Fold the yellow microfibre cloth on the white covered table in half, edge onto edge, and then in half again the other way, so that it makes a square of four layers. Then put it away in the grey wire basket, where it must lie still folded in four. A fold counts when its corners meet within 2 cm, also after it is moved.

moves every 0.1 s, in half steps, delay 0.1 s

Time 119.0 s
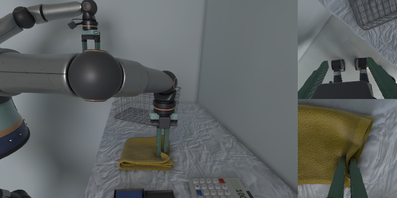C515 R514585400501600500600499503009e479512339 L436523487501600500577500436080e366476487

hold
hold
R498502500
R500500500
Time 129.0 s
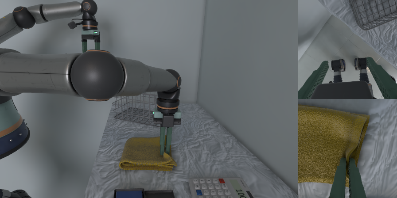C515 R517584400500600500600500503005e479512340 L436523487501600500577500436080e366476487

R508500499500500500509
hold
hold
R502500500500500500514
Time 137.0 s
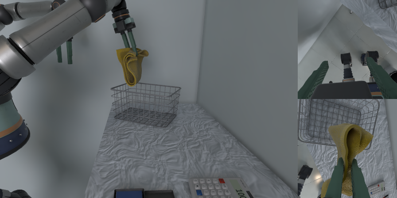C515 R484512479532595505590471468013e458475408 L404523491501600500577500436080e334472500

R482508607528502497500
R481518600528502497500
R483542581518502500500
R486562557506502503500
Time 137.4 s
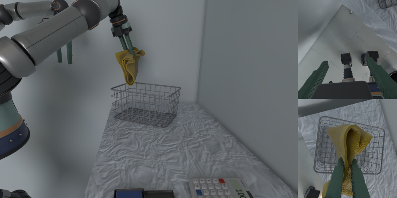C515 R479517500533592521590477463013e451481419 L404523491501600500577500436080e334472500

R488576533496502504500
R490584517491502505500
R493588507489504505500
R493584505491504505500
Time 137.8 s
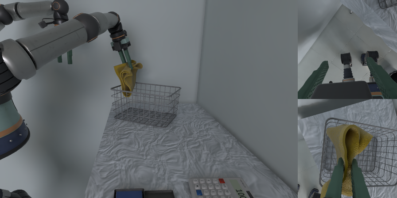C515 R477535505530594515590477462013e449490426 L404523491501600500577500436080e334472500

R494568503494502503500
R496546502496502504500
R498522500
R498506500498500500500
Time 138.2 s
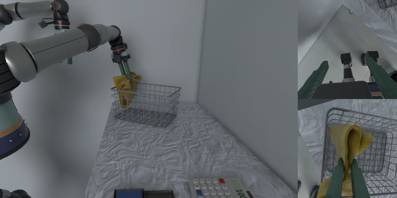C515 R476545506528595511590478462013e449496429 L404523491501600500577500436080e334472500

R500500500
hold
hold
hold
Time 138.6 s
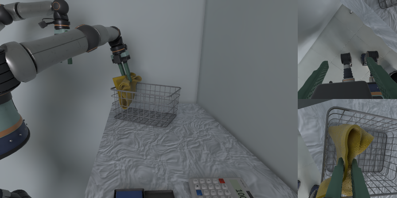C515 R476546506529595511590477463013e448496429 L404523491501600500577500436080e334472500

hold
hold
hold
hold
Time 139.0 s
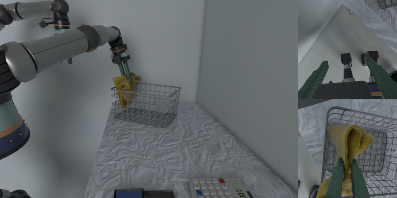C515 R476546506529595511590477463013e448496429 L404523491501600500577500436080e334472500

hold
hold
hold
hold
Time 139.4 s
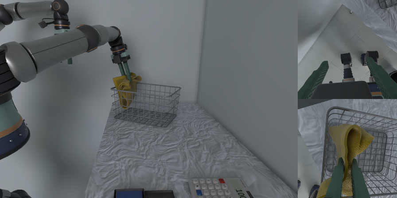C515 R476546506529595511590477463013e448496429 L404523491501600500577500436080e334472500

hold
hold
hold
R508516497500502502500
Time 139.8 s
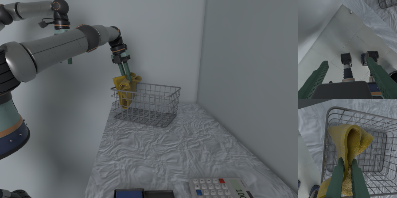C515 R476545506529595511590477463013e448496429 L404523491501600500577500436080e334472500

R517534494498502502500
R525546489496502502500
R532548485
R542544483498500502500
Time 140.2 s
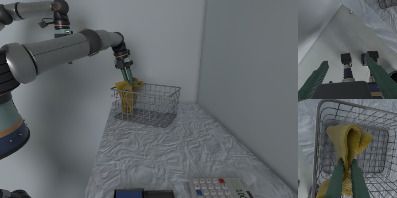C515 R481555503528596508590477462013e451501428 L404523491501600500577500436080e334472500

R551534480
R555526478
R555524476
R551524478
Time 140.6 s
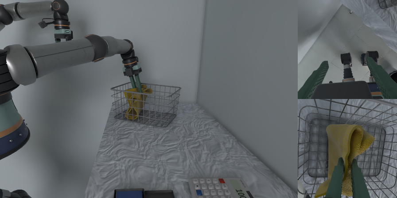C515 R493561499527596507590477463013e456505426 L404523491501600500577500436080e334472500

R542524481502500500500
R538526482504500498500
R534528486
R532530487504500500500
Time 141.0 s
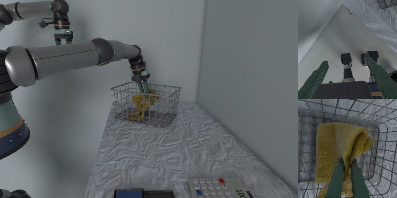C515 R502567495528596509590477462013e461507422 L404523491501600500577500436080e334472501

R532532485
R532530483504500498500
R532530485
R532530485502500498500
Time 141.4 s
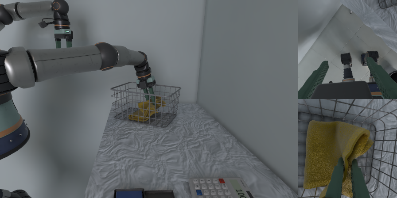C515 R509574491529595511590478462013e465511419 L404523491501600500577500436080e334472501

R532530487504498498500
R530526487
R523522489
R513512495502500498500
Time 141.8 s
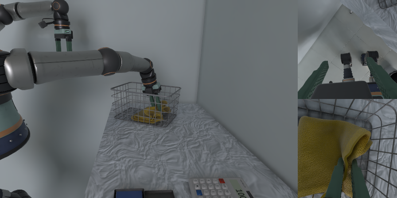C515 R515580489529595513590478463013e467514417 L404523491501600500577500436080e334472500

hold
hold
hold
R500500500500502502500
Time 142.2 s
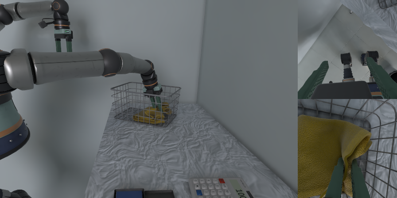C515 R516580489530594514590477462013e468514416 L404523491501600500577500436080e334472500

R500500500504502504500
R500500500507500509500
R500498500510500515500
R500500500512500517500
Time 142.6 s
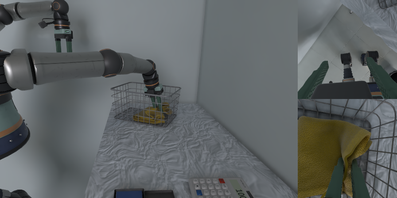C515 R516580489523596518591485461013e469515415 L404523491501600500577500436080e334472500

R500500500513500513500
R500498500509498511500
hold
R500500500502500502500
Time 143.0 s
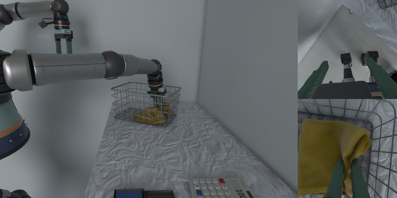C515 R516580489516596524592495462013e470516413 L404523491501600500577500436080e334472500

hold
R500500500
hold
hold
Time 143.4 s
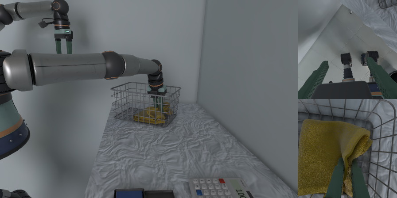C515 R516580489516596525592495461013e471516413 L404523491501600500577500436080e334472500

hold
hold
R498500502
hold
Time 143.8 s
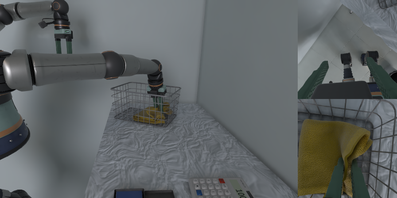C515 R516580489516596525592495461013e471516413 L404523491501600500577500436080e334472500

hold
hold
R500498500500500502533
R500492498500500500500
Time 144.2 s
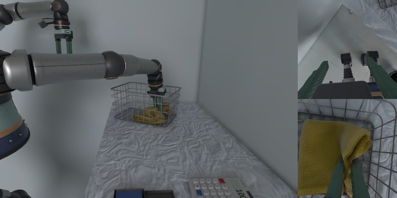C515 R516580489515596524592495461020e470516413 L404523491501600500577500436080e334472501

R502478498498500498500
R508462497498500496500
R506446499499500494500
R504438496497500494506
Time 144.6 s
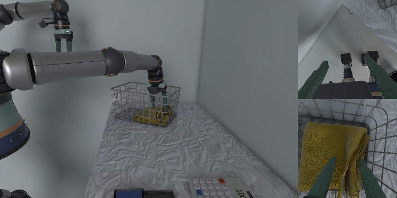C515 R517572488518595523592492462046e471512412 L404523491501600500577500436080e334472500

R494428501
R481422506500500502506
R473418509
R471422509500500504500
